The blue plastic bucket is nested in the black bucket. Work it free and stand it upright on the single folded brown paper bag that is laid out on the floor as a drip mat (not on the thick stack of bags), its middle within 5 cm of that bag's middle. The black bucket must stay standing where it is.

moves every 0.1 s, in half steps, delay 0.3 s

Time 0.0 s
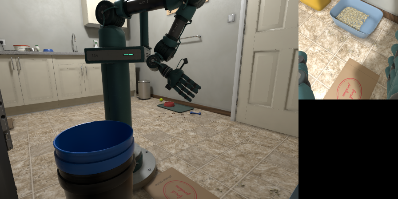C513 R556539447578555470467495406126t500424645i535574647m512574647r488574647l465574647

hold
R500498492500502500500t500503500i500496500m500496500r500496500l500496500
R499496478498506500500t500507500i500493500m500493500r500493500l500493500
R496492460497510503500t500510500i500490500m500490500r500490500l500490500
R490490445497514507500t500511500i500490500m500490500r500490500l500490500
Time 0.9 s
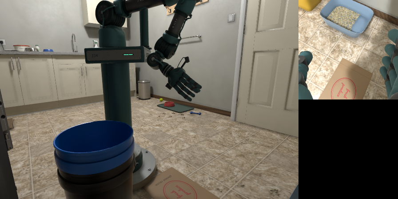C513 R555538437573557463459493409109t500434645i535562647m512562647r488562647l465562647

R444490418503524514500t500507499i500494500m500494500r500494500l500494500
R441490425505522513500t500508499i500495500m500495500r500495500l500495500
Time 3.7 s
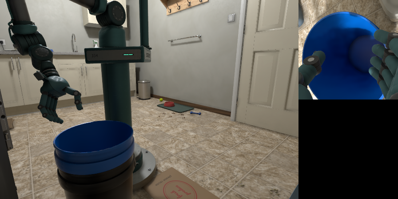C513 R424548392550577459413543475072t500454645i535544647m512544647r488544647l465544647

R446522526486506491500
R463518520489504494500
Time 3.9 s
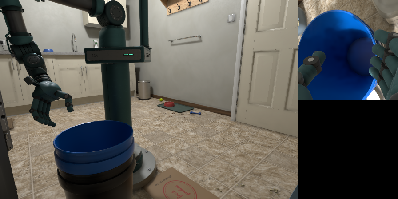C513 R414551396553570453416547475072t500454645i535544647m512544647r488544647l465544647

R478510511493502497500
R491504504
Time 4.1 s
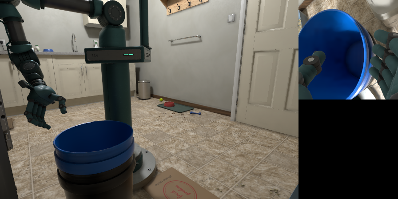C513 R407554398555565448417549473072t500454645i535544647m512544647r488544647l465544647

hold
hold
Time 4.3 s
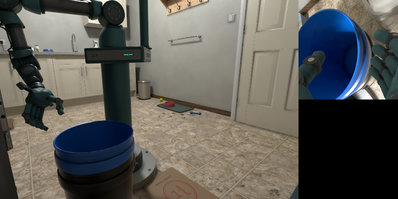C513 R404555400556562445418550472072t500454645i535544647m512544647r488544647l465544647

R503512497t500502500i500497500m500497500r500497500l500497500
R507528496t500504500i500495500m500495500r500495500l500495500
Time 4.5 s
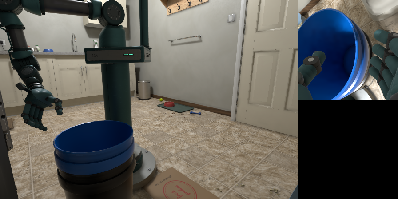C513 R403556400556561444418550472072t500454645i535544647m512544647r488544647l465544647

R513546493
R515558493t500504500i500495500m500495500r500495500l500495500
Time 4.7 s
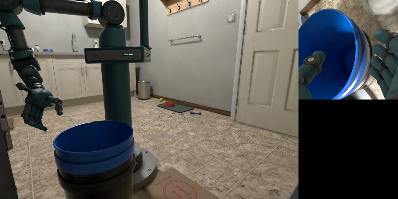C513 R403556400556561444418550472072t500454645i535544647m512544647r488544647l465544647

R517568492t500504500i500495500m500495500r500495500l500495500
R517570492t500505500i500495500m500495500r500495500l500495500
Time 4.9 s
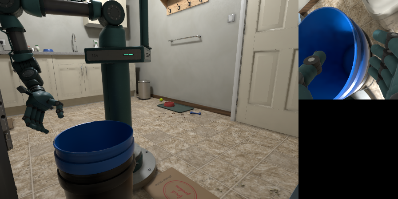C513 R404560400556561444418550472068t500455645i535541647m512541647r488541647l465541647

R515562495i500495500m500495500r500495500l500495500
R511550496t500505500i500495500m500495500r500495500l500495500
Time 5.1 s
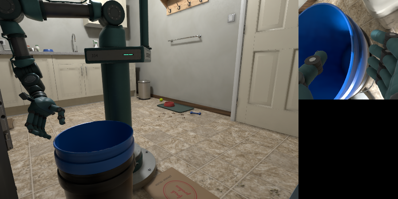C513 R406566399556561445418550472064t500457645i535539647m512539647r488539647l465539647

R507536496t500505500i500495500m500495500r500495500l500495500
R505526497t500505500i500495500m500495500r500495500l500495500
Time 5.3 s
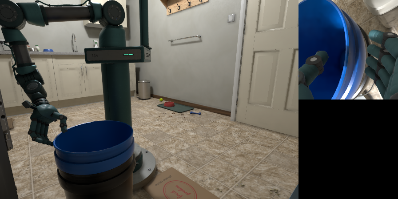C513 R408574398556561445418550472059t500459645i535536647m512536647r488536647l465536647

R502514500t500505500i500495500m500495500r500495500l500495500
Rt500505500i500495500m500495500r500495500l500495500
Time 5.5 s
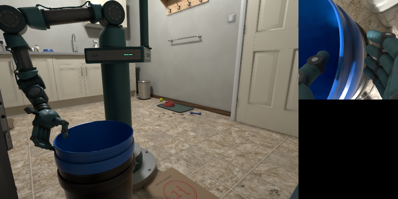C513 R409579398556561445418550472054t500461645i535533647m512533647r488533647l465533647

Rt500506500i500495500m500495500r500495500l500495500
Rt500506500i500495500m500495500r500495500l500495500
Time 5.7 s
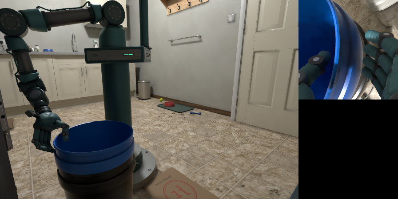C513 R409581397556561444418550472049t500463645i535531647m512531647r488531647l465531647

Rt500506500i500495500m500495500r500495500l500495500
Rt500506500i500495500m500495500r500495500l500495500
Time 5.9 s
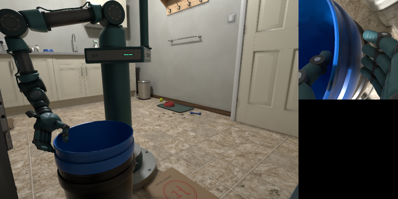C513 R409581398556561444418550472044t500466645i535528647m512528647r488528647l465528647

Rt500506500i500495500m500495500r500495500l500500499
Rt500506500i500495500m500495500r500495500l500501500
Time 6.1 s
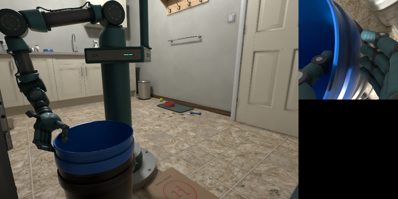C513 R409581398556562444418550472037t500469645i535524647m512524647r488524647l465525647

Rt500506500i500495500m500495500r500495500
Rt500506499i500495500m500495500r500495500
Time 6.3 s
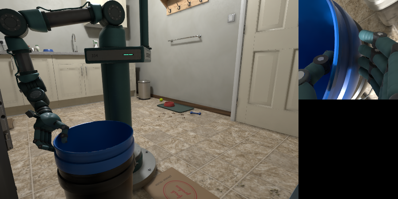C513 R409581398556562444418550472033t500471645i535522647m512522647r488522647l465525647

Rt500506500i500495500m500495500r500495500
Rt500506500i500495500m500495500r500500499l500499500
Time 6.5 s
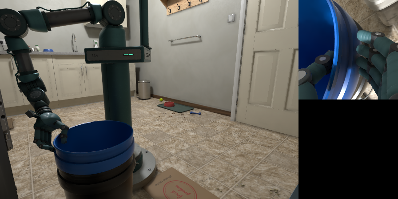C513 R409581398556562444418550472026t500475645i535519647m512519647r488519647l465526647

Rt500506500i500495500m500495500
Rt500506500i500495500m500495500
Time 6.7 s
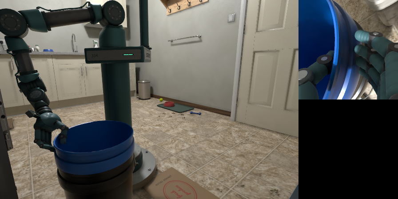C513 R409581398556562444418550472023t500477645i535517647m512517647r488518647l465526647

Rt500506500i500495500m500495500
Rt500506500i500495500m500495500r500501500
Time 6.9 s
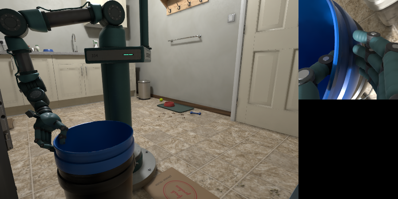C513 R409581398556562444418550472018t500480645i535514647m512514647r488518647l465526647

Rt500500499i500495500m500495500
Ri500495500m500495500
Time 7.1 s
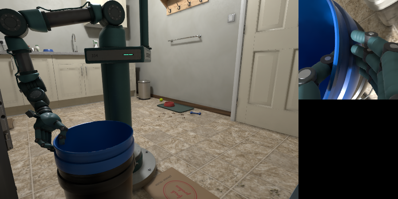C513 R409581398556562444418550472015t500483645i535511647m512511647r488519646l465526647

Rt500516493i500495498m500495498r500494499l500493498
Rt500531483i500490494m500490494r500488496l500486496
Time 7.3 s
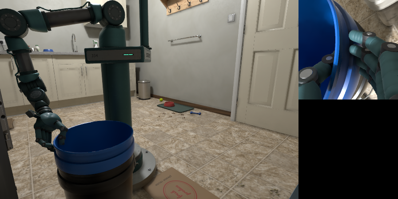C513 R409581398556562444418550472012t500484645i535509647m512509647r488520646l465526647

Rt500540473i500486492m500486492r500483494l500481494
Rt500537475i500489494m500489494
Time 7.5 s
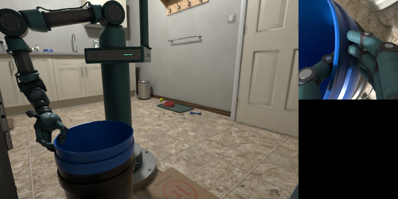C513 R409581398556562444418550472012t500483645i535506647m512506647r488520646l465526647

Rm500488494r500482493l500480494
Ri500498499r500481493
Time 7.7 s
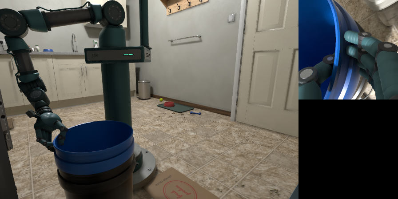C513 R409581398556562444418549472006t500487644i535501644m512503645r488519646l465525647

hold
hold
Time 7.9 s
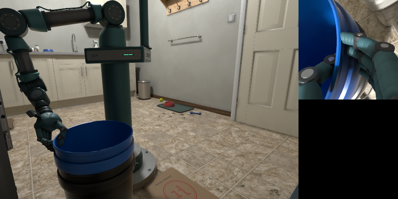C513 R409581398555562444417548472005t500488643i535495641m512504645r488519646l465525647

hold
hold
hold
